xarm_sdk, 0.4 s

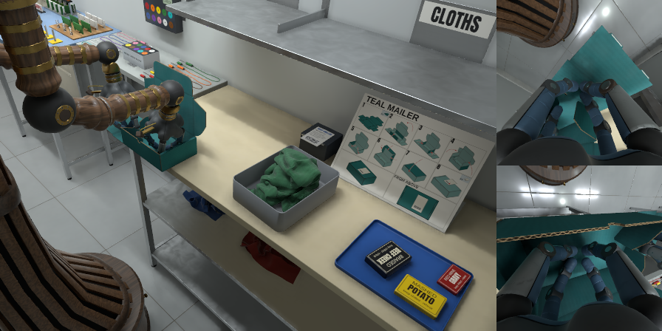R 483 -70 886, 4 37 -93, 69 66 30, 19, tips 0 -19 178, 20 0 179, 0 20 179, -20 0 179. L 461 129 894, -2 -21 -98, 7 98 -21, 66, tips 0 15 179, 15 0 179, -2 -71 178, -15 0 179. Base. Camera -185 -1101 1733, 59 53 -61, 69 -72 4
right.set_servo_cartesian([482.7, -69.6, 886.1, 162.3, -13.1, 138.1])
right.set_gripper_position(83)
right.move_thumb(0.0, -18.7, 178.1)
right.move_index(19.6, 0.1, 179.3)
right.move_middle(0.1, 19.9, 178.9)
right.move_ring(-20.0, -0.3, 179.2)
left.set_servo_cartesian([460.6, 128.5, 894.4, -168.0, 0.0, 176.0])
left.set_gripper_position(286)
left.move_thumb(0.0, 14.6, 179.2)
left.move_index(14.9, 0.0, 179.1)
left.move_middle(-2.5, -70.7, 178.3)
left.move_ring(-15.1, 0.1, 179.0)
base.move(0.0, 0.0, 0.0)

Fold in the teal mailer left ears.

right.set_servo_cartesian([481.4, -70.0, 879.5, 162.1, -13.0, 138.2])
right.set_gripper_position(136)
right.move_thumb(0.0, -31.1, 183.9)
right.move_index(19.4, 0.2, 179.3)
right.move_middle(0.2, 19.5, 178.7)
right.move_ring(-20.1, -0.4, 179.3)
left.set_servo_cartesian([443.3, 96.9, 896.0, -168.0, -0.1, 170.9])
left.set_gripper_position(290)
left.move_index(14.7, 0.0, 178.5)
left.move_middle(6.3, -70.3, 179.7)
left.move_ring(-15.6, 0.1, 179.0)
